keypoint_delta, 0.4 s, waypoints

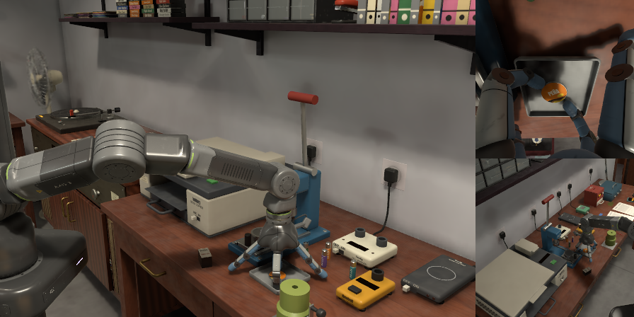R 94 610 982, 1 100 0, -14 0 -99, 46, tips 0 -31 133, 111 0 132, 0 31 133, -115 0 129. Camera 617, 0 30 95, 100 1 0

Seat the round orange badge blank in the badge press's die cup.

R499504500501500493503500507t500504500i504500496m500495500r501500500
